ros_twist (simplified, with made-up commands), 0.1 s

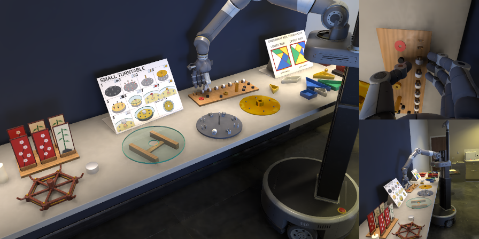R 712 68 67, 0 0 -100, 76 -65 0, 36, tips 0 -31 176, 30 29 178, 0 29 178, -30 29 178. Base. Camera 79 1804 972, 35 -77 -53, -92 -40 -4

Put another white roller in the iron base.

twist: {linear: {x: -0.004, y: -0.001, z: -0.066}, angular: {x: 0.00, y: 0.00, z: 0.00}}
gripper: {position: 0.036}
thumb: {thumb_x: 0.000, thumb_y: 0.000, thumb_z: 0.000}
index: {index_x: 0.000, index_y: 0.000, index_z: 0.000}
middle: {middle_x: 0.000, middle_y: 0.000, middle_z: 0.000}
ring: {ring_x: 0.000, ring_y: 0.000, ring_z: 0.000}
cmd_vel: {linear: {x: 0.000, y: 0.000}, angular: {z: 0.00}}
